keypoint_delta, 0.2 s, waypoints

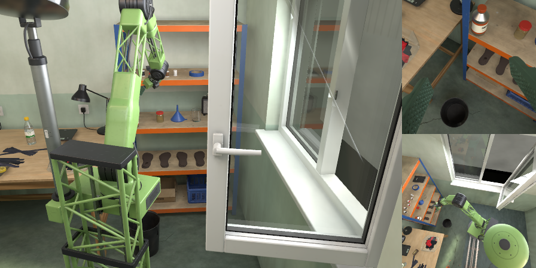R -328 575 1975, -41 67 62, 68 -23 70, 94. Base. Camera 974, 0 40 91, 100 -1 0

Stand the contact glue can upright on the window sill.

R477629625468468485464496495 B500500500
